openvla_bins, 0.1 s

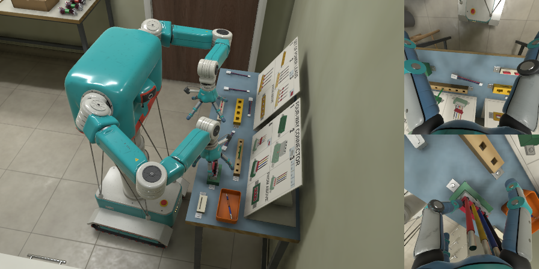R 43 128 1348, 11 71 70, -18 70 -69, 50, tips 0 -30 122, 76 0 121, 0 33 123, -77 0 122. L 25 -94 1458, 1 77 64, -61 -50 61, 126, tips 0 105 99, 104 0 100, 0 -104 100, -104 0 100. Base. Camera 1136, 3 -68 -73

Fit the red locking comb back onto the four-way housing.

128 131 131 128 128 128 72 128 128 128 128 128 128 128 128 128 128 128 128 128 128 128 128 128 128 255 128 128 128 128 128 128 128 128 128 128 128 128 128 128 128
